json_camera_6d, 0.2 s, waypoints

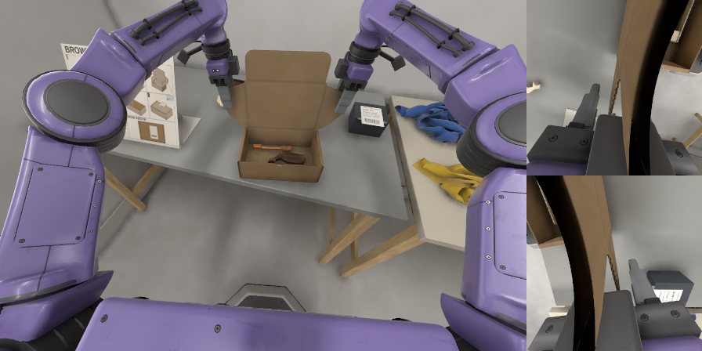R 227 -214 556, -9 58 81, 7 -81 59, 44. L -104 -233 570, 8 59 80, -7 81 -59, 44. Base. Head 4 53. Camera 499, 0 -60 -80
{"right": {"position": [0.227, -0.214, 0.556], "rotation": [-0.994, -0.107, -0.030, 0.068, -0.806, 0.589], "gripper": 0.044}, "left": {"position": [-0.104, -0.233, 0.570], "rotation": [0.994, 0.008, -0.111, -0.072, 0.808, -0.585], "gripper": 0.044}, "base": [0.000, 0.000, 0.000], "head": [0.068, 0.924]}

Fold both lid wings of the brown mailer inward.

{"right": {"position": [0.227, -0.214, 0.555], "rotation": [-0.994, -0.106, -0.030, 0.068, -0.806, 0.588], "gripper": 0.044}, "left": {"position": [-0.104, -0.233, 0.571], "rotation": [0.994, 0.008, -0.111, -0.072, 0.808, -0.585], "gripper": 0.044}, "base": [0.000, 0.000, 0.000], "head": [0.068, 0.924]}
